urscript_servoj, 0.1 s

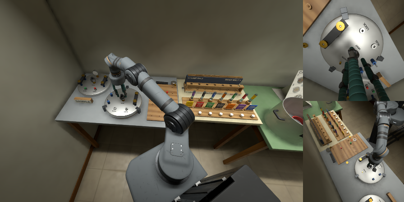R joints 38 -54 67 40 -26 87 112, 678 41 132, 1 -1 -100, -85 52 -1, 54. Torso joints 823. Base. Head -28 51. Camera 7 134 831, 55 -30 -78, -47 -88 0
servoj([0.6648, -0.9411, 1.1679, 0.6927, -0.4498, 1.5172, 1.9581])
rq_move(148)
set_torso([0.823])
set_base([0.000, 0.000, 0.0000])
set_head([-0.4895, 0.8926])

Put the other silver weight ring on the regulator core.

servoj([0.8543, -1.1138, 1.0981, 0.8090, -0.4237, 1.4651, 1.9333])
set_base([0.000, 0.000, -0.0001])
